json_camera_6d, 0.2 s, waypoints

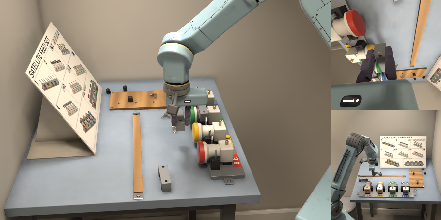R 29 29 1093, 1 87 50, -100 5 -8, 23. Base. Camera 692, -1 -87 -49
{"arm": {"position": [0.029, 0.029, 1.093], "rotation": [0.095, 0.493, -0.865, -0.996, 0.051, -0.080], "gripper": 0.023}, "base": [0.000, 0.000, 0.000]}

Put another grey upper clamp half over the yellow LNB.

{"arm": {"position": [0.079, 0.017, 1.111], "rotation": [0.087, 0.493, -0.866, -0.996, 0.048, -0.073], "gripper": 0.013}, "base": [0.000, 0.000, 0.000]}
